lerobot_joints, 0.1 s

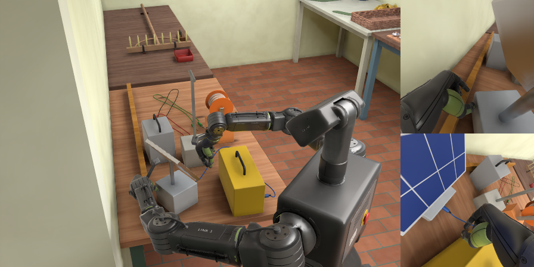R joints 79 38 -76 88 60 -88 57, 560 -204 951, -27 -2 -96, 95 -20 -26, 0, tips 16 38 122, 16 56 123, 6 43 73, -10 40 65, -22 39 58. L joints 76 14 -89 48 93 -27 41, 694 -10 904, -2 -65 -76, -100 1 1, 16, tips 14 -25 124, 15 -69 125, 6 -44 75, -10 -40 66, -21 -39 60. Torso joints 427. Base. Camera -201 811 1891, 52 -67 -53, -80 -60 -3
{"right_j1.pos": 79.0, "right_j2.pos": 37.8, "right_j3.pos": -76.4, "right_j4.pos": 87.9, "right_j5.pos": 59.8, "right_j6.pos": -88.2, "right_j7.pos": 57.5, "right_grip.pos": 0, "right_thumb_x.pos": 15.7, "right_thumb_y.pos": 38.3, "right_thumb_z.pos": 122.4, "right_index_x.pos": 16.3, "right_index_y.pos": 56.3, "right_index_z.pos": 123.4, "right_middle_x.pos": 6.2, "right_middle_y.pos": 43.3, "right_middle_z.pos": 72.8, "right_ring_x.pos": -9.8, "right_ring_y.pos": 40.2, "right_ring_z.pos": 64.9, "right_little_x.pos": -21.5, "right_little_y.pos": 39.4, "right_little_z.pos": 58.3, "left_j1.pos": 75.6, "left_j2.pos": 14.0, "left_j3.pos": -89.4, "left_j4.pos": 48.1, "left_j5.pos": 93.0, "left_j6.pos": -27.0, "left_j7.pos": 40.6, "left_grip.pos": 17, "left_thumb_x.pos": 14.1, "left_thumb_y.pos": -24.9, "left_thumb_z.pos": 124.3, "left_index_x.pos": 15.2, "left_index_y.pos": -68.8, "left_index_z.pos": 125.4, "left_middle_x.pos": 6.2, "left_middle_y.pos": -43.8, "left_middle_z.pos": 74.6, "left_ring_x.pos": -10.0, "left_ring_y.pos": -40.2, "left_ring_z.pos": 66.2, "left_little_x.pos": -21.4, "left_little_y.pos": -39.3, "left_little_z.pos": 59.6, "t1.pos": 427.1, "forward.pos": 0.0, "left.pos": 0.0, "turn_left.pos": 0.0}

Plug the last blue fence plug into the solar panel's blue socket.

{"right_j1.pos": 79.4, "right_j2.pos": 37.9, "right_j3.pos": -80.1, "right_j4.pos": 91.4, "right_j5.pos": 52.8, "right_j6.pos": -90.3, "right_j7.pos": 58.6, "right_grip.pos": 0, "right_thumb_x.pos": 15.8, "right_thumb_y.pos": 42.4, "right_thumb_z.pos": 121.6, "right_index_x.pos": 17.0, "right_index_y.pos": 53.0, "right_index_z.pos": 122.5, "right_middle_x.pos": 6.1, "right_middle_y.pos": 43.3, "right_middle_z.pos": 73.1, "right_ring_x.pos": -9.9, "right_ring_y.pos": 40.2, "right_ring_z.pos": 64.5, "right_little_x.pos": -21.3, "right_little_y.pos": 39.7, "right_little_z.pos": 58.1, "left_j1.pos": 74.8, "left_j2.pos": 11.1, "left_j3.pos": -86.9, "left_j4.pos": 43.9, "left_j5.pos": 95.6, "left_j6.pos": -28.4, "left_j7.pos": 34.8, "left_grip.pos": 17, "left_thumb_x.pos": 15.2, "left_thumb_y.pos": -24.9, "left_thumb_z.pos": 124.4, "left_index_x.pos": 15.1, "left_index_y.pos": -68.4, "left_index_z.pos": 125.4, "left_middle_x.pos": 6.1, "left_middle_y.pos": -43.0, "left_middle_z.pos": 74.5, "left_ring_x.pos": -10.0, "left_ring_y.pos": -40.2, "left_ring_z.pos": 66.8, "left_little_x.pos": -20.6, "left_little_y.pos": -39.3, "left_little_z.pos": 59.2, "t1.pos": 427.1, "forward.pos": 0.0, "left.pos": 0.1, "turn_left.pos": 0.0}
